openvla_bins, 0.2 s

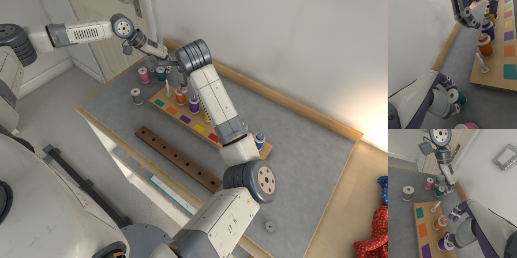R -35 -145 746, -4 56 83, -10 -83 55, 33, tips 15 23 125, 23 71 125, 6 71 125, -10 41 61, -21 39 56. L -135 -237 911, 2 57 82, -99 10 -4, 28, tips 15 -24 124, 24 -67 126, 6 -67 126, -10 -40 64, -21 -39 58. Camera 672, -2 -57 -82

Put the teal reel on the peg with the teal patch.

145 153 114 128 129 127 86 128 128 128 128 128 128 128 128 128 128 127 129 128 128 128 129 122 111 128 127 127 35 127 130 128 128 128 128 128 128 128 128 128 127 128 128 127
